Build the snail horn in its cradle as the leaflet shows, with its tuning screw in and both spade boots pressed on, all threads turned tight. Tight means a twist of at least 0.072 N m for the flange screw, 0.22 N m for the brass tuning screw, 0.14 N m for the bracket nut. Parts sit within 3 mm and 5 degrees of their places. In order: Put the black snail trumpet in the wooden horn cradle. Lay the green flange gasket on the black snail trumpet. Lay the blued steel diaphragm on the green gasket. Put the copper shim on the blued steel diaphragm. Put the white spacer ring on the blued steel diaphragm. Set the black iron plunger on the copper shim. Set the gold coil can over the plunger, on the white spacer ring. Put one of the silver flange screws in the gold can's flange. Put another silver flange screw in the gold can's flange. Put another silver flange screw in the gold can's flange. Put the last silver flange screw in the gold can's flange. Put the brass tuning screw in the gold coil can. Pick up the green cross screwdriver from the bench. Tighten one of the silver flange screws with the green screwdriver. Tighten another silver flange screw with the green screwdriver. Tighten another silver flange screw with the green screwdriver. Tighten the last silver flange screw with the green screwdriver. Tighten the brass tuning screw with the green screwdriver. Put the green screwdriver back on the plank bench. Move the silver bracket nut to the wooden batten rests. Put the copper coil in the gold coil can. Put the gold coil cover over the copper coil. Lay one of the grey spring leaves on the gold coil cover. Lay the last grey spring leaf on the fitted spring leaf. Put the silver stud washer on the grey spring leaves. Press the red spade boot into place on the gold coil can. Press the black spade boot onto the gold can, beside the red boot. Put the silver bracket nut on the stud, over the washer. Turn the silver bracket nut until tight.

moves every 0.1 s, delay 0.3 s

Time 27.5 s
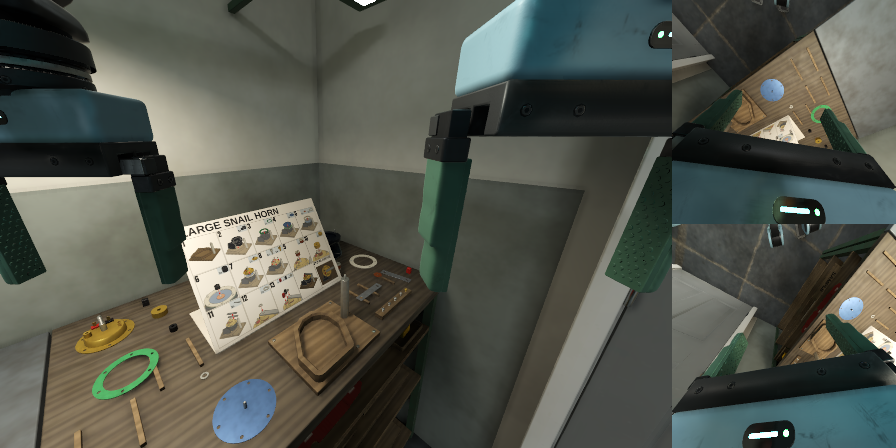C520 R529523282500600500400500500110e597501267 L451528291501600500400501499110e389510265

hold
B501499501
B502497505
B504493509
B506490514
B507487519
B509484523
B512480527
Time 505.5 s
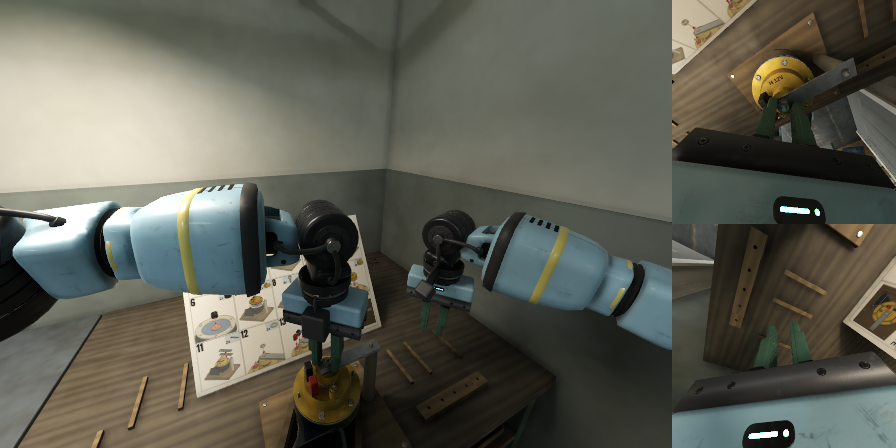C520 R548596347500600500411500545018e598547289 L495583319500600500598500480020e424527290

L501500500500442500500
L500500500500442501500
L500500500500446501500
L500500500500466500500
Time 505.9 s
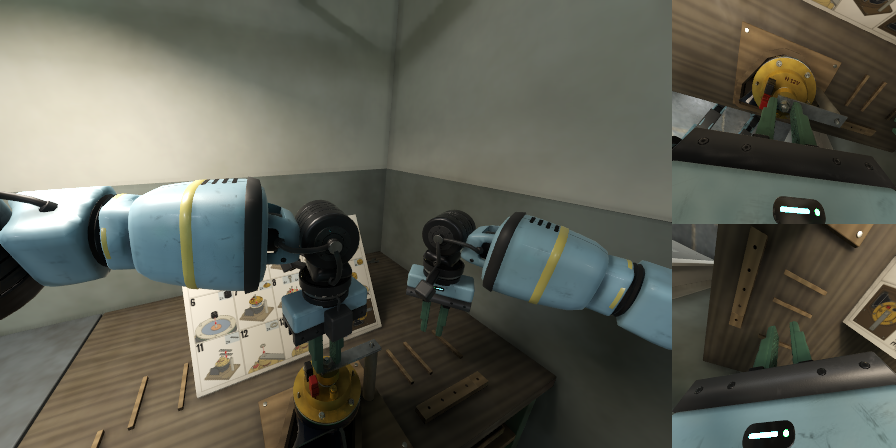C520 R548596347500600500411500545018e598547289 L495583319500600500578500562020e425522288

L500500500500488500480
L499500500500498500500
hold
L500500500
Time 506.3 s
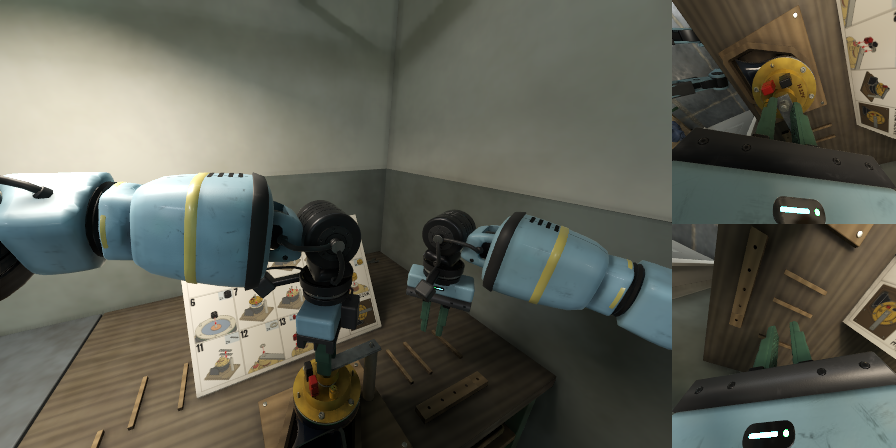C520 R548596347500600500411500545018e597547289 L495583319500600500518500598020e426518287

hold
hold
L500500500500524500500
L500500500500549500500e495508503
L500500500500558500500
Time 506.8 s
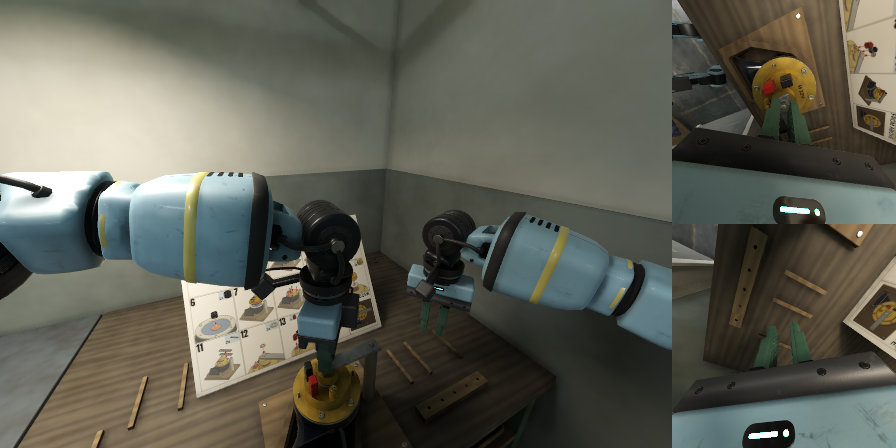C520 R548596347500600500411500545018e598547289 L495583319500600500516500599012e426518286

L500500500500558500500
L500500500499559499500
L500500500499558499500
L500500500500558499500
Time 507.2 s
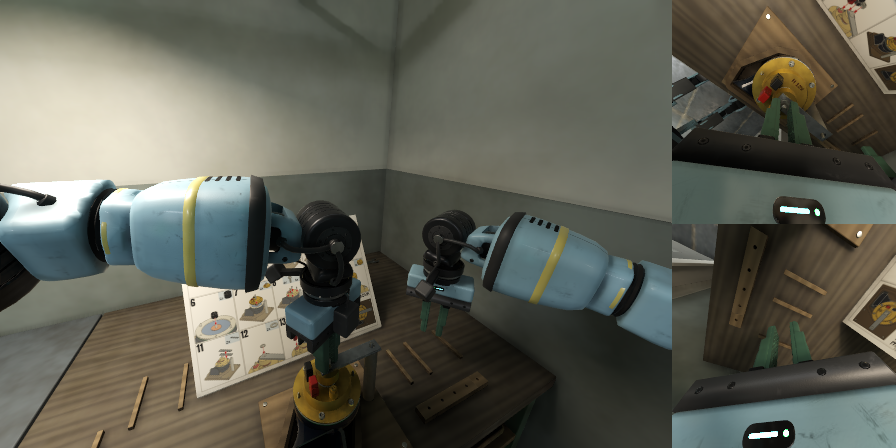C520 R548596347500600500411500545018e598547289 L495583319500600500567500575012e425521288

L500500500500558500500e498507502
L500500500500558500500
L500500500500559500500
L500500500500559500500
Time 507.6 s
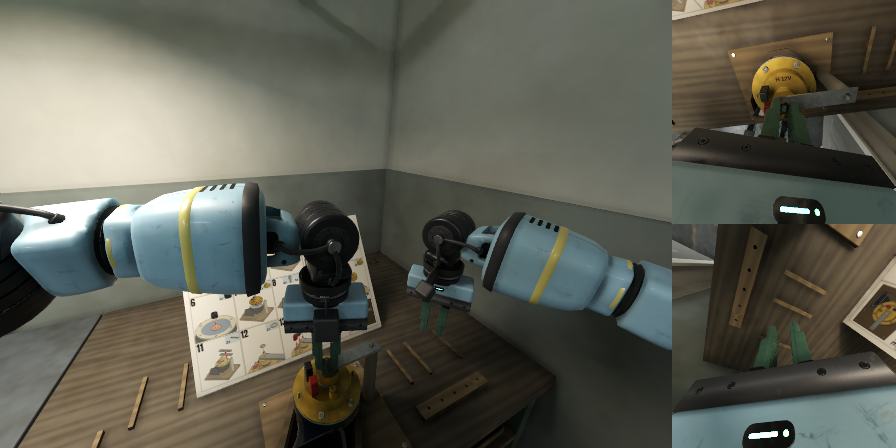C520 R548596347500600500411500545018e598547289 L495583319500600500599500486012e424527290

L500500500499559500500
L500500500499558500500
L500500500500559499500e499507502
L500500500499559499500
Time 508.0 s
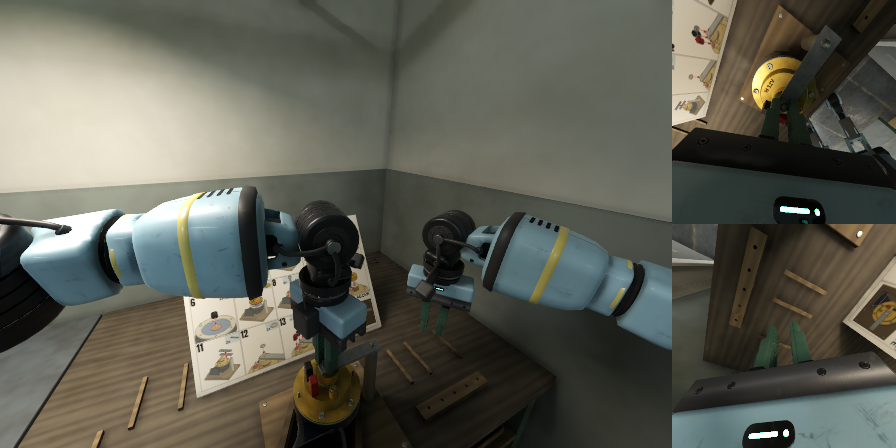C520 R548596347500600500411500545018e598547288 L495583319500600500562500421012e423531291

L501500500499558500500
L501500500500558500500
L501500500500559500500
L501500500499558500500
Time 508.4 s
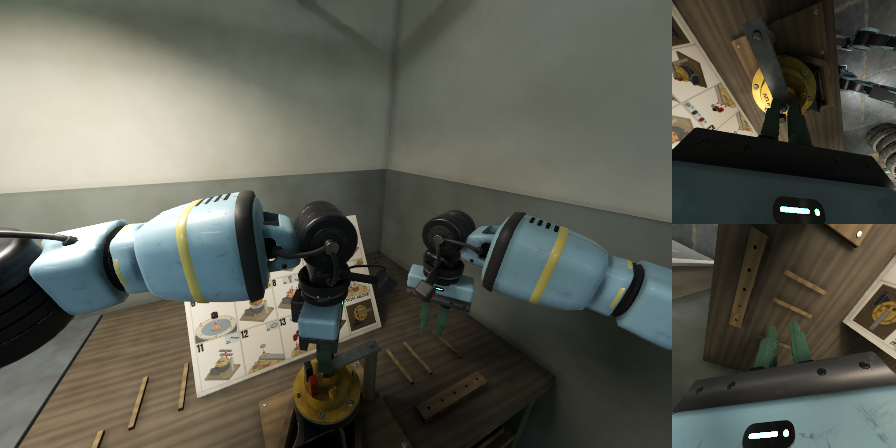C520 R548596347500600500411500545018e598547289 L495584319500600500479500402012e423535292

L501500500499556500500e502503501
L501500500500543500500
L501500499500529500500
L501500500500521500500
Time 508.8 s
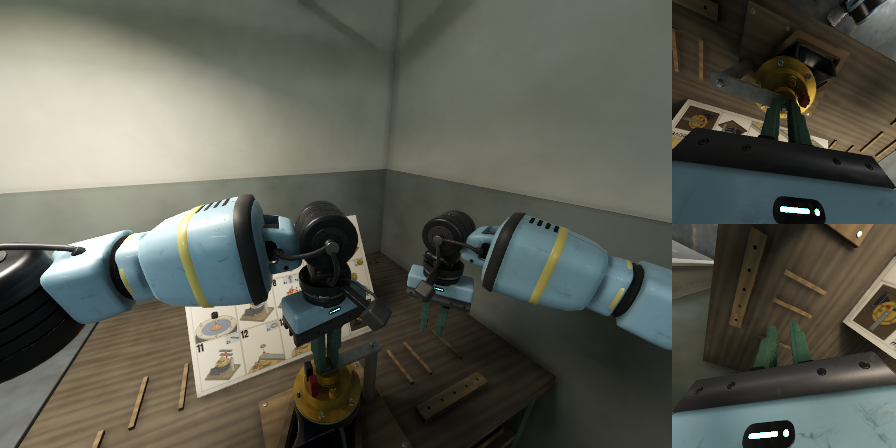C520 R548597347500600500411500545018e598547289 L495584319500600500412500453012e423538293

L501500500500520500500
L501500500500520500500
L500500500500497500500
hold
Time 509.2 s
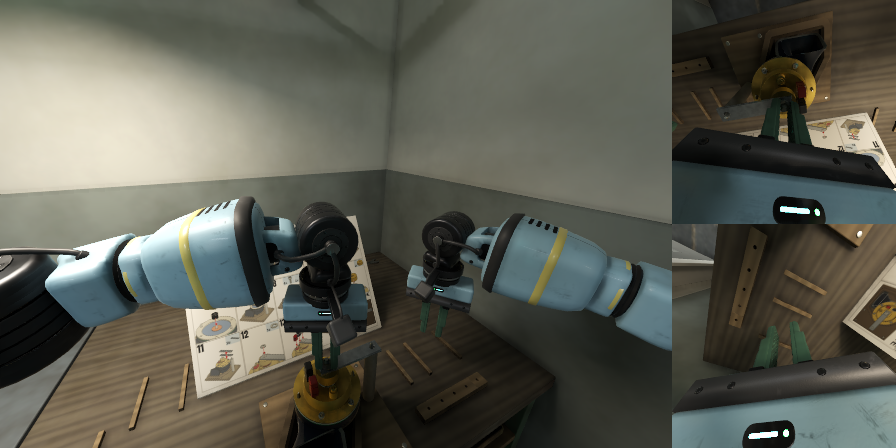C520 R548597348500600500411500545018e598547289 L495584319500600500400500501012e423539293

hold
hold
hold
L500500501500504500500
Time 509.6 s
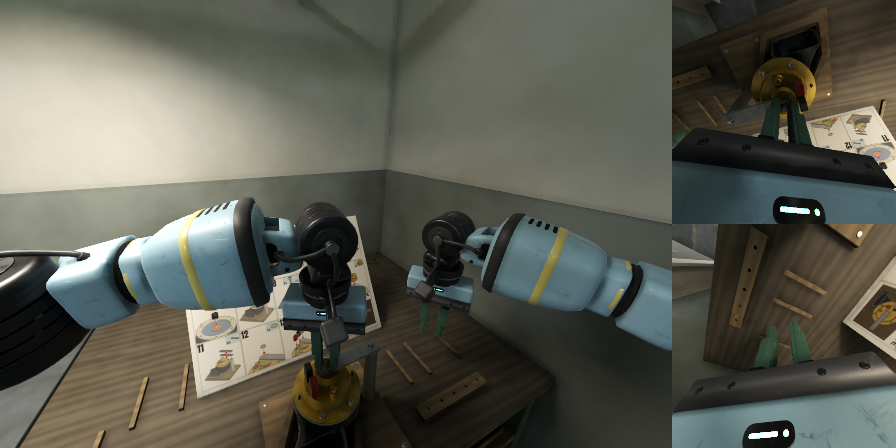C520 R548597348500600500411500545018e598547289 L495584319500600500400500506012e423540294

L500500501500510500500
L501500500500513500500
L501500500500513500500
L501500500500509500500
hold
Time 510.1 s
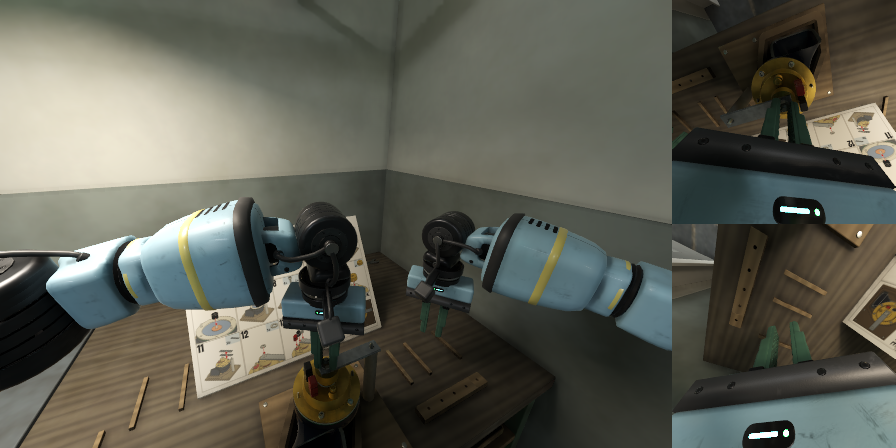C520 R548597348500600500411500545018e598547289 L495584319500600500401500512012e423540293

hold
L501500500500497500500
L501500500500494500500
hold
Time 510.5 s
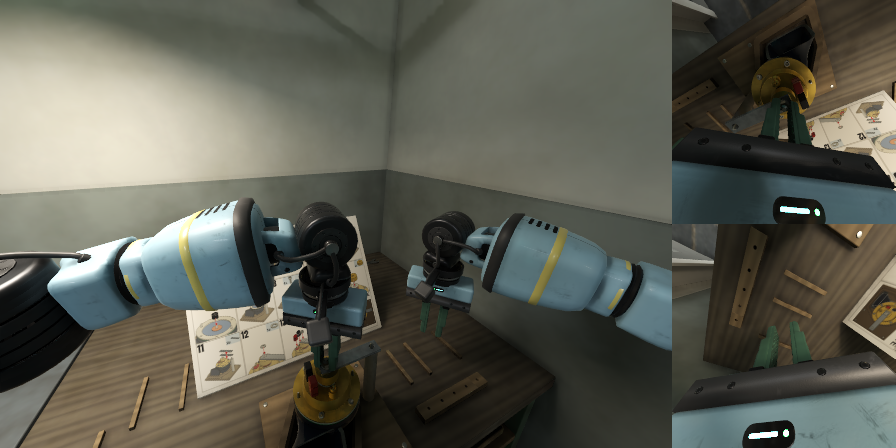C520 R548597348500600500411500545018e598547289 L495584319500600500403500524012e423541294

L500500501500498500510
L500500501500499500508
L500500500500499500500
hold
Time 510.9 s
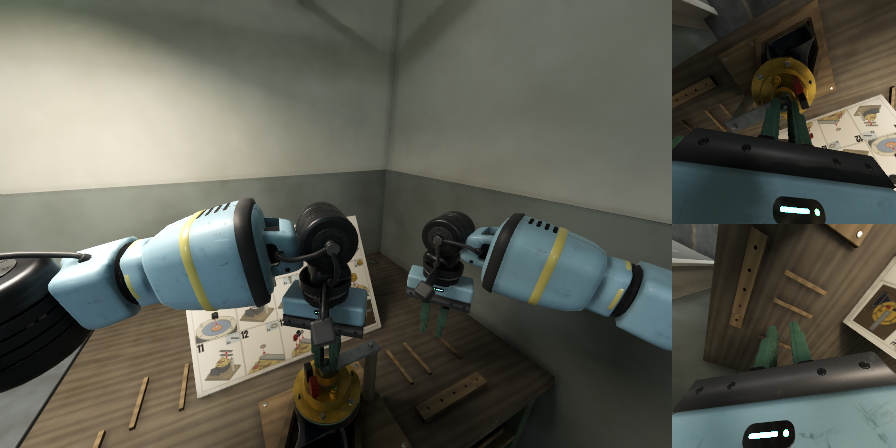C520 R548597348500600500411500545018e598547289 L495584319500600500402500520012e423541294

hold
hold
hold
hold
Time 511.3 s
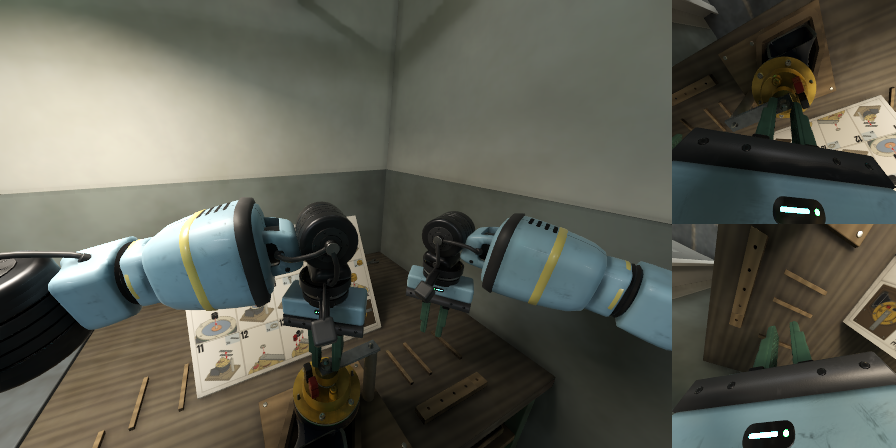C520 R548597348500600500411500545018e598547289 L495584319500600500402500519020e423540294

L500492500
L500483501500500500540
L501470505
L503460511
L505459519e517471494
L505467525e522472494
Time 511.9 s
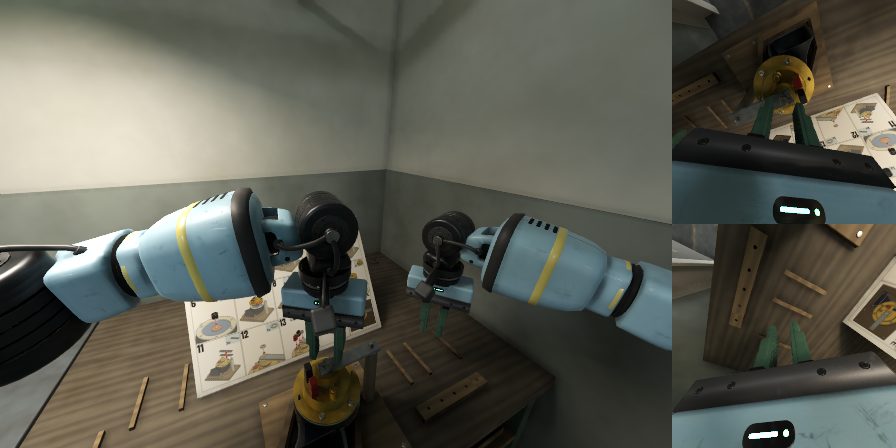C520 R548597348500600500411500545018e598547289 L495579320500600500402500519034e424539293

L504476523e521482496
L503486516e516491498
L502493509
hold
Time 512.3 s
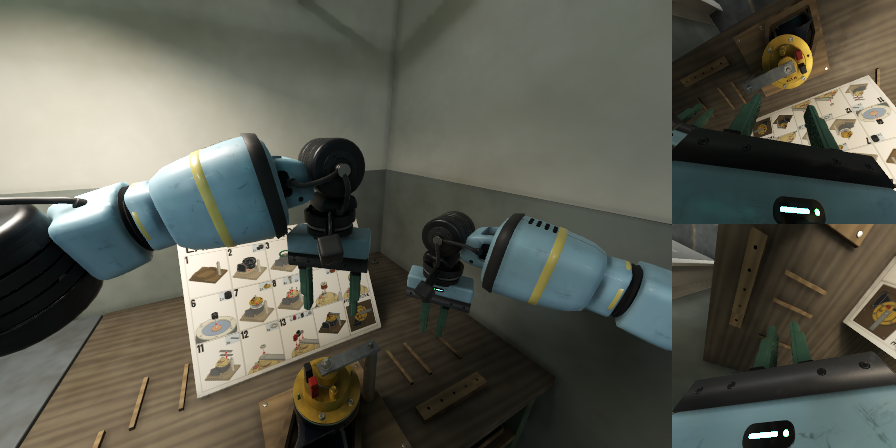C520 R548597348500600500411500545018e597547289 L497563328500600500402500519060e431528291

L500500500
hold
hold
hold
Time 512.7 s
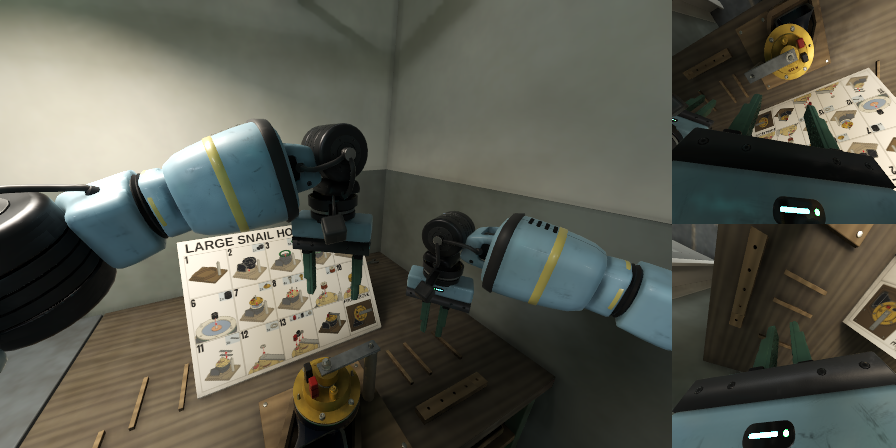C520 R548597348500600500411500545018e597547289 L497560331500600500402500519060e435526291

hold
hold
hold
hold
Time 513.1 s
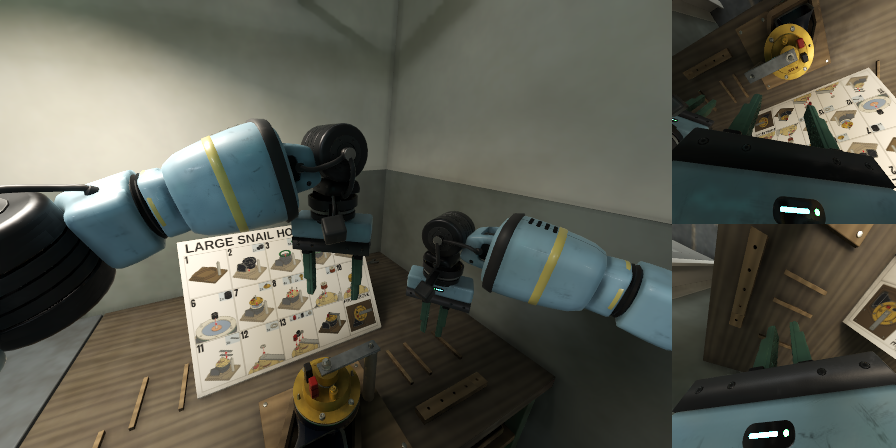C520 R548597348500600500411500545018e597547289 L497560331500600500402500519060e435526291

hold
hold
hold
hold
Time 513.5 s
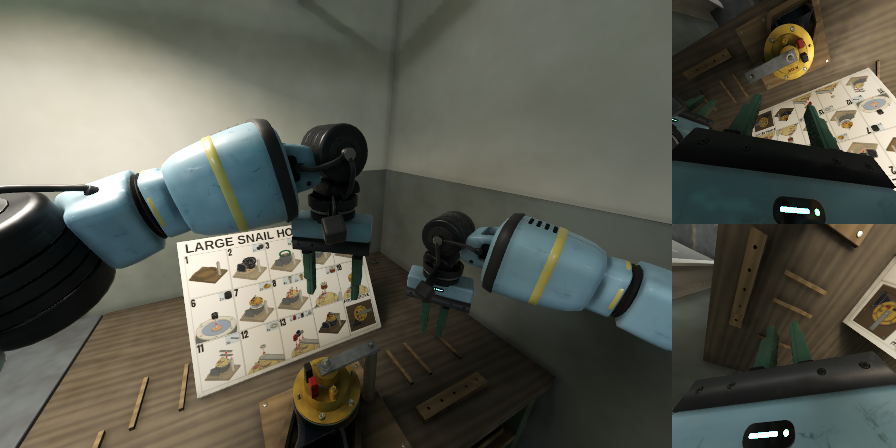C520 R548597348500600500411500545018e597547289 L497560331500600500402500519060e435526291

done
